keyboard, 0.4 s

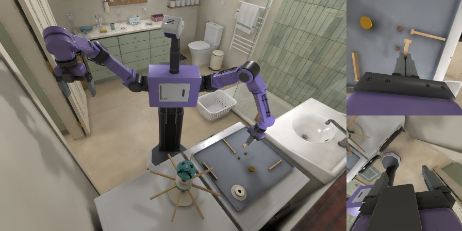R -369 441 567, 0 100 0, -100 0 -4, 94. L 549 917 684, -19 98 -10, -48 0 88, 7. Base. Camera 1022, 3 70 71, 100 -4 0

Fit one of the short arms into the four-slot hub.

L> a52 r68 s62 i2 e1 l3 x7
